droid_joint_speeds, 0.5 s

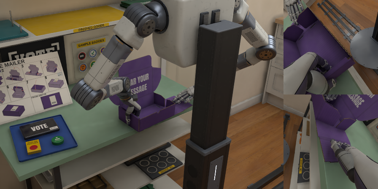R joints -22 46 -22 89 89 -32 -81, 280 -297 802, 3 4 -100, 52 85 5, 32, tips 56 104 74, 26 144 97, 4 157 98, -18 146 96, -40 123 85. L joints 14 38 -65 103 40 -59 -34, 294 121 841, 0 31 -95, 0 95 31, 5, tips 15 -38 123, 19 -58 125, 4 -58 124, -12 -56 120, -27 -57 109. Torso joints 927. Base. Camera -900 934 1766, 71 -53 -47, -59 -80 0

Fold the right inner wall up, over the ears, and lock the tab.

[-0.27, 0.01, 0.07, 0.14, -0.05, 0.23, 0.10, 0.82, 0.000, 0.000, 0.000, 0.004, 0.001, -0.004, 0.002, -0.007, 0.005, 0.002, 0.000, 0.000, 0.000, 0.000, 0.000, 0.03, 0.01, -0.05, 0.01, 0.04, -0.01, -0.14, 1.00, 0.000, 0.000, 0.000, 0.000, 0.000, 0.000, 0.000, 0.000, 0.000, 0.000, 0.000, 0.000, 0.000, 0.000, 0.000, 0.000, 0.000, 0.000, 0.000]
